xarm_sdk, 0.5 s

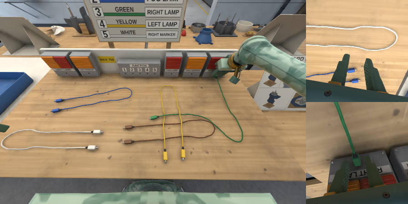R 657 -351 54, 48 0 -88, -1 100 -1, 30. L 323 470 126, 15 -3 -99, 20 98 0, 29. Base. Head 0 53. Camera 192 0 428, 60 0 -80, 0 -100 0
right.set_servo_cartesian([657.4, -350.7, 54.5, -179.4, 28.8, -179.1])
right.set_gripper_position(230)
left.set_servo_cartesian([323.1, 470.2, 126.2, 179.8, 8.5, 168.7])
left.set_gripper_position(224)
base.move(0.0, 0.0, 0.0)
head.move(-0.1, 53.3)

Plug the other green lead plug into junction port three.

right.set_servo_cartesian([608.6, -308.2, 95.4, -179.7, 29.0, -160.5])
left.set_servo_cartesian([322.7, 470.2, 126.5, 179.8, 8.6, 168.7])
